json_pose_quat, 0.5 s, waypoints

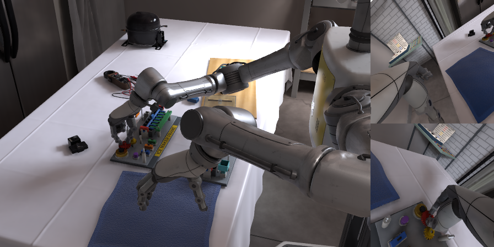R 718 -116 53, 1 -1 -100, 93 37 0, 2, tips 16 37 134, 17 61 135, 7 48 68, -11 46 61. L 453 359 257, 0 0 -100, -100 0 0, 104, tips 9 10 133, 25 -112 135, 6 -113 135, -11 -113 131. Base. Camera 327 1006 875, 13 -83 -54, -99 -15 -1
{"right": {"position": [0.718, -0.116, 0.053], "rotation": [0.005, 0.563, 0.826, -0.003], "gripper": 0.002, "thumb": [0.016, 0.037, 0.134], "index": [0.017, 0.061, 0.135], "middle": [0.007, 0.048, 0.068], "ring": [-0.011, 0.046, 0.061]}, "left": {"position": [0.453, 0.359, 0.257], "rotation": [0.001, 0.707, -0.708, 0.001], "gripper": 0.104, "thumb": [0.009, 0.010, 0.133], "index": [0.025, -0.112, 0.135], "middle": [0.006, -0.113, 0.135], "ring": [-0.011, -0.113, 0.131]}, "base": [0.000, 0.000, 0.000]}

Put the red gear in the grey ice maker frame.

{"right": {"position": [0.718, -0.117, 0.049], "rotation": [0.005, 0.564, 0.826, -0.004], "gripper": 0.006, "thumb": [0.016, 0.034, 0.134], "index": [0.017, 0.064, 0.134]}, "left": {"position": [0.454, 0.359, 0.256]}}
